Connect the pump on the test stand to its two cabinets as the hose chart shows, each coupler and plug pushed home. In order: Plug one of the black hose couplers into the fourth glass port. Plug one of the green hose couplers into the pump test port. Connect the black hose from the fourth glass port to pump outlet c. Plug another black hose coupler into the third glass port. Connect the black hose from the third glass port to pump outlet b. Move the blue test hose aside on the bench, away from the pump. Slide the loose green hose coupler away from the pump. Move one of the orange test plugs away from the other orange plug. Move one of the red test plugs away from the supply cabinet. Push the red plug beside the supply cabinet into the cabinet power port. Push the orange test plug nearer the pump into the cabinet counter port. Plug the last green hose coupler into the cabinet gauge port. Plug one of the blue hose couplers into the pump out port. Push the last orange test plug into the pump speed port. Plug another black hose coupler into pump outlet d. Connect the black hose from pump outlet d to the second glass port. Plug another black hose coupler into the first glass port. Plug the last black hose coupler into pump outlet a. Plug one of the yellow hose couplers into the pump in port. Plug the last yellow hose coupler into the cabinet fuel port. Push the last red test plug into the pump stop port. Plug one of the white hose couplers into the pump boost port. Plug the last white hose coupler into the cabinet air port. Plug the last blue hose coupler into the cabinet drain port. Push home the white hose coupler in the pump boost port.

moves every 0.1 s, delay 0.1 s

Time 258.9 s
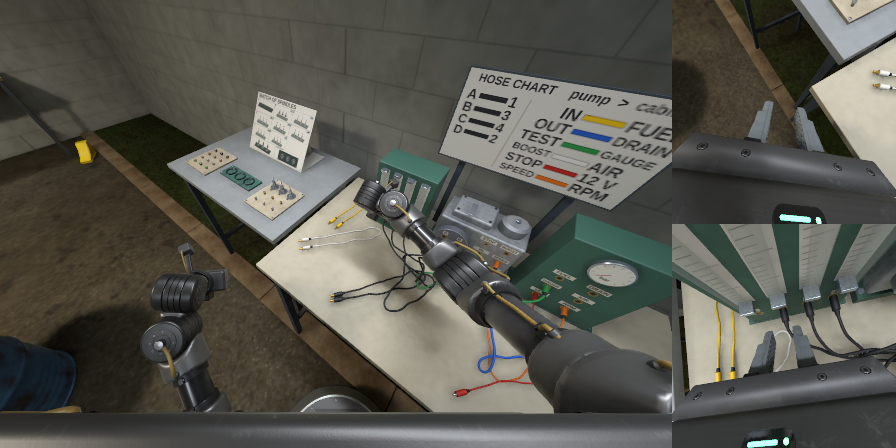C548 R546650396537581546578500437025e571612310 L416647335483577562598508517031e448647242 E500548

hold
L500500500
R499500500
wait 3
R498500498500498500500
R497501496500495500500
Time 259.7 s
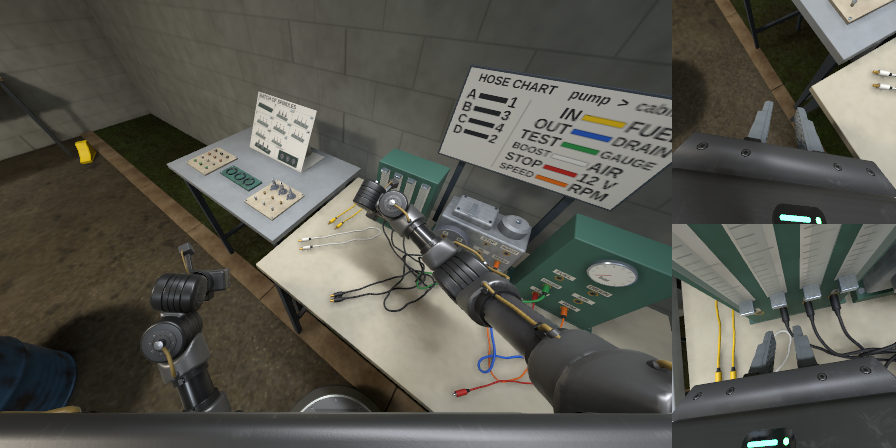C548 R546650396537581546578500437025e571612310 L416647335483577562598508517031e448647242 E500548

R495502492500491500500
R493504489500487500500
R490505485500483500500
R489505483500480500500e511516484
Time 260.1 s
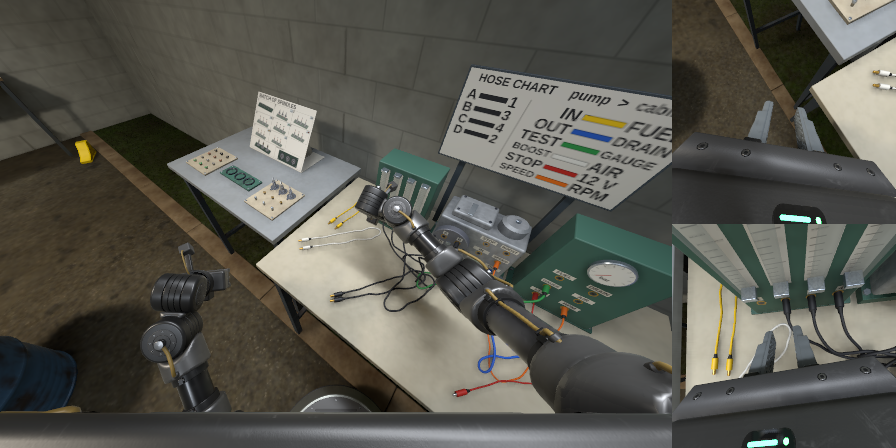C548 R543651393530580551586500449025e574616307 L416648335483577562598508517031e448647242 E500548

R488505483500480500500
R488505483500480500500
R487506482499479500500
R487506482499479500500
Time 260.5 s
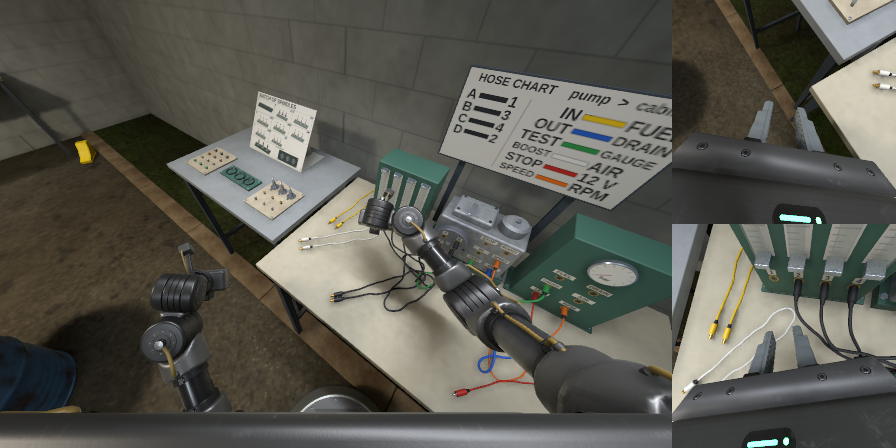C548 R538652386515580558597500475025e578622300 L416647335483577562598508517031e448647242 E500548

R487505482499480500500
R487505481500480500503
R488505481500480500500
R488506481500480500500
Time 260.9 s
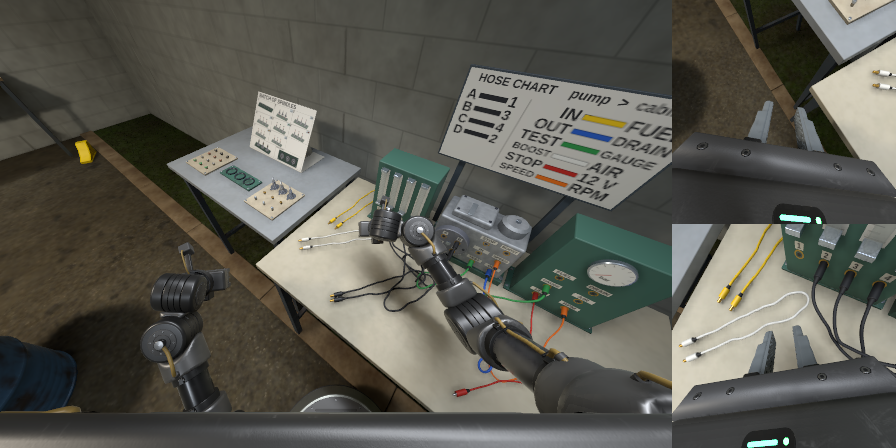C548 R533654378498581559600500504025e578628292 L416647335483577562598508517031e448647242 E500548

R487506481499480500500e495509488
R487506481499479500500
R487505481499479500500
R487506480499480500500
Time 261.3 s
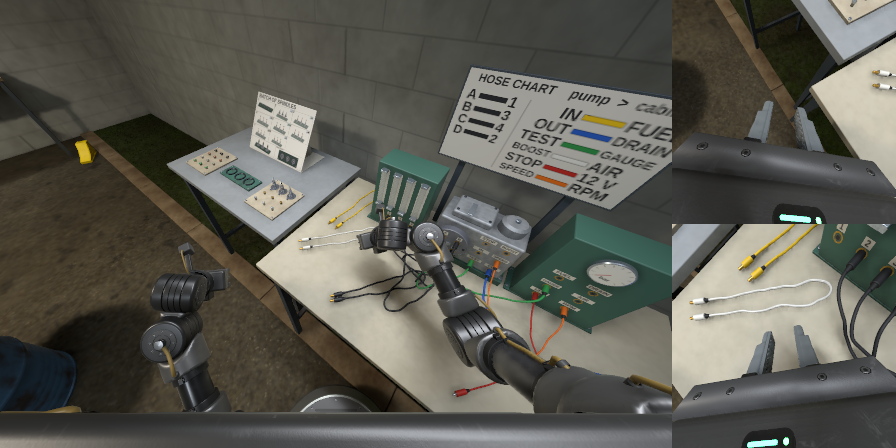C548 R528657371482581556595499532028e576632287 L416647335483577562598508517031e448647242 E500548

R487505480500480500500
R488505480500480501500e513497501
R488505480499479500500e524492507
R489506480499479500500e529488511
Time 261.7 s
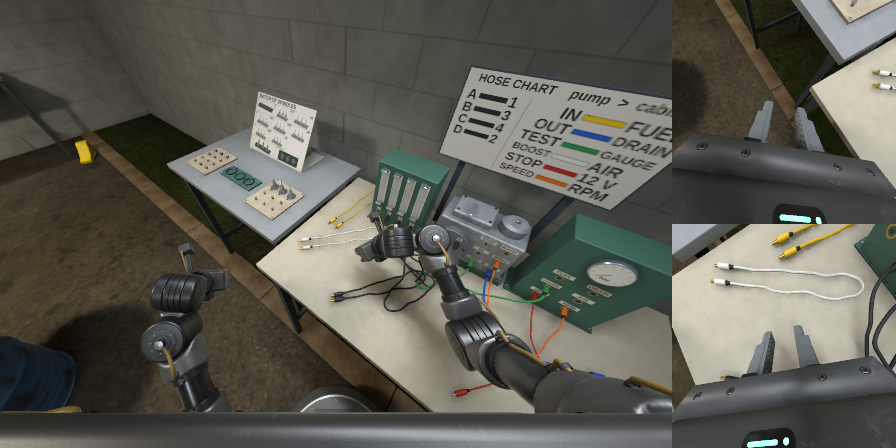C548 R523659363467581549582500557028e578634285 L416647335483577562598508517031e448647242 E500548

R489506480499479500500e529487511
R489505479499480500503e528486511
R488504479500480500500e526484511
R489505479500479500500e523483512
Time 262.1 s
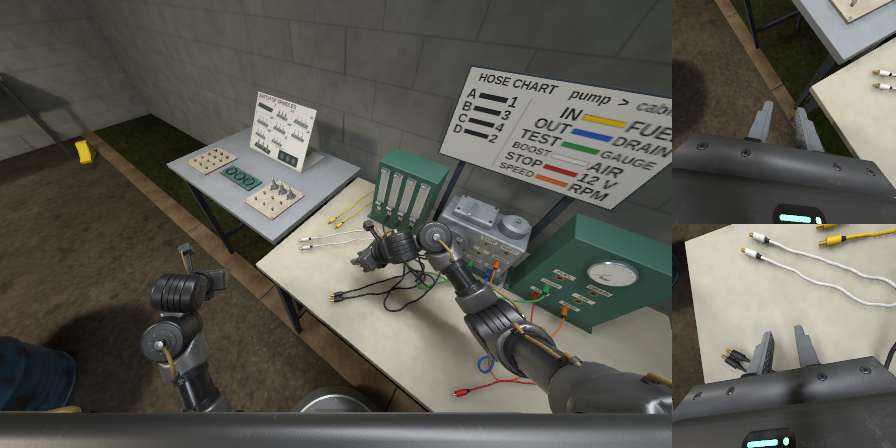C548 R518661354455581537563500578031e588628289 L416647335483577562598508517031e448647242 E500548

R489505479499479500500e520482513
R490505479499479500500e518481514
R489505479499479500500e515480515
R490506479500479500500e509485512
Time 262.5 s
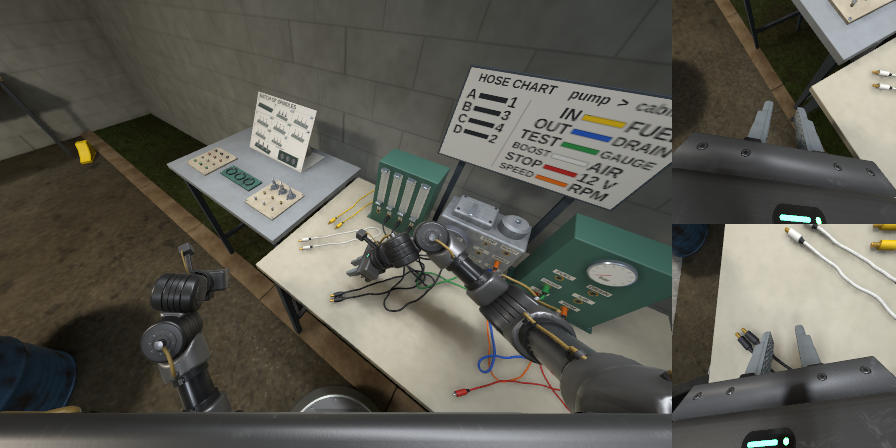C548 R513663346447582522538500593031e596622294 L416647335483577562598508517031e448647242 E500548

R490505479500480500500e502491509
R490505478500480500500e499492509
R490505478499479500500e497489512
R491505479499480500500e498486514
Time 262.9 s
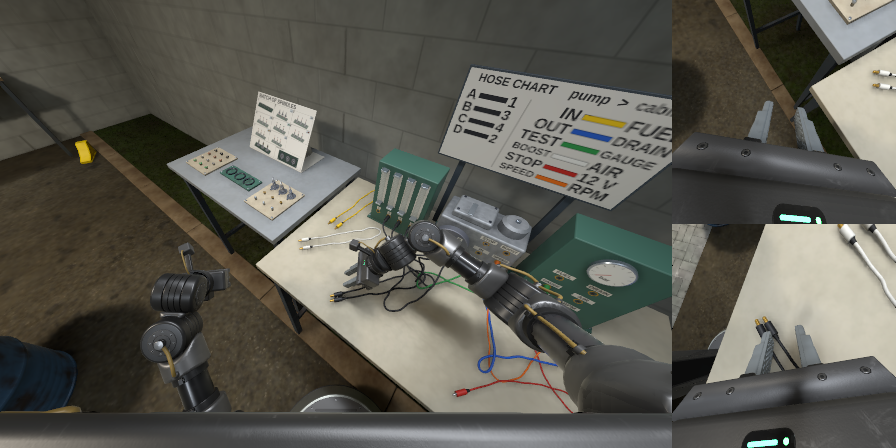C548 R509665337443582507510499599031e598617298 L416647335483577562598508517031e448647242 E500548

R491504480500481500500e496488513
R493504482500484500500e496489512
R494503487500488500500e496491510
R497502492500492500500e498492508
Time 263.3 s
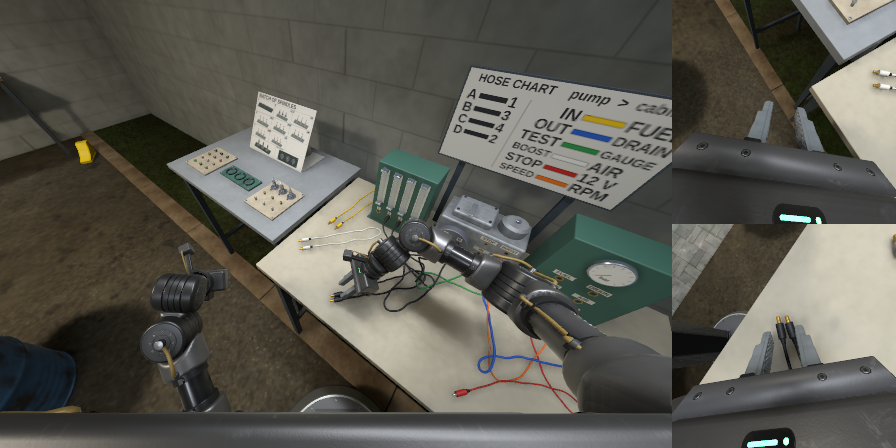C548 R506667330443582492486500599031e597612303 L416648335483577562598508517031e448647242 E500548

hold
R500500498500498500500
hold
hold
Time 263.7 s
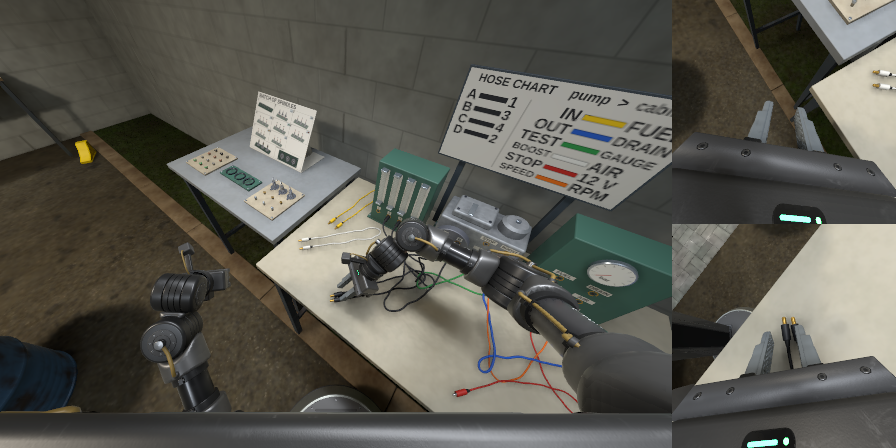C548 R505668328444582489480500598031e596610305 L416647335483577562598508517031e448647242 E500548

R500500500
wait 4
R501500500
hold
hold
hold
R504502501500501500500
R509504501500501500491
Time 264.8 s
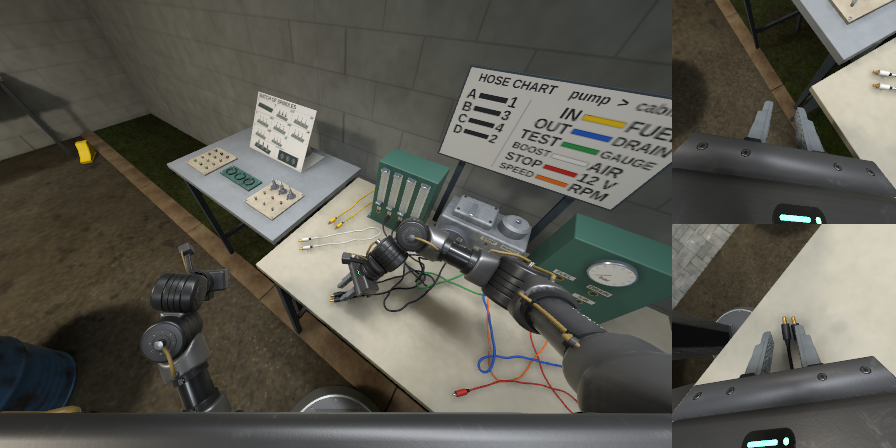C548 R505668328444582489480500598031e596610305 L416647335483577562598508517031e448647242 E500548

R518508503500502500500
R524511504500503500490
R527515505500504500500
R522515504500503500500
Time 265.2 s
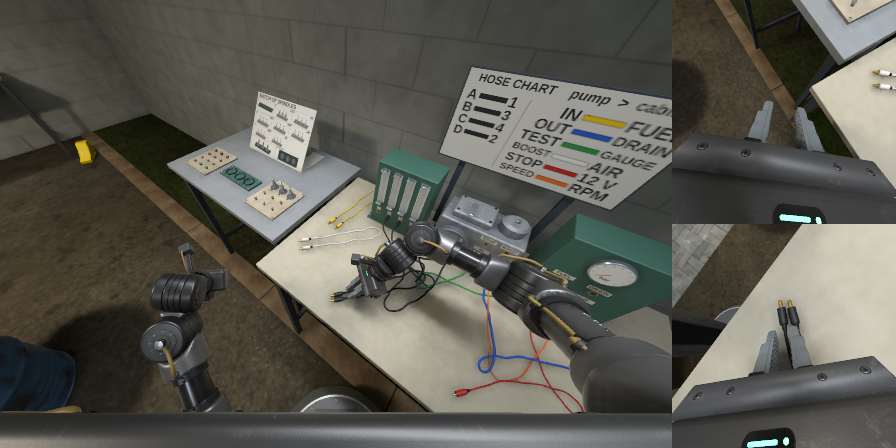C548 R513671329443582491484500599017e601611302 L416647335483577562598508517031e448647242 E500548

R514516502
R506514501500501500500
R502512500
R500507500500500500510
